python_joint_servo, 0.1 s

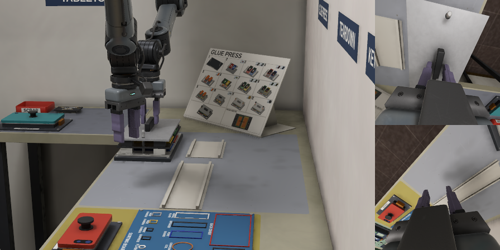R joints 29 71 -120 125 0 -51 -50, 48 -301 142, 0 0 -100, 52 85 0, 43. L joints 4 32 -92 107 -12 -75 13, 42 59 93, 0 0 -100, -100 1 0, 30. Torso joints 765. Base. Camera 380 -1779 556, -12 96 -25, 99 12 -1
right.servo_j([0.500, 1.246, -2.099, 2.175, 0.008, -0.888, -0.865])
right.gripper.move(0.043)
left.servo_j([0.078, 0.558, -1.610, 1.871, -0.215, -1.303, 0.232])
left.gripper.move(0.030)
torso.move(0.765)
base.move(0.000, 0.000, 0.000)

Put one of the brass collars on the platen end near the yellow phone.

right.servo_j([0.500, 1.245, -2.099, 2.176, 0.008, -0.888, -0.864])
left.servo_j([0.064, 0.619, -1.605, 1.991, -0.221, -1.365, 0.236])
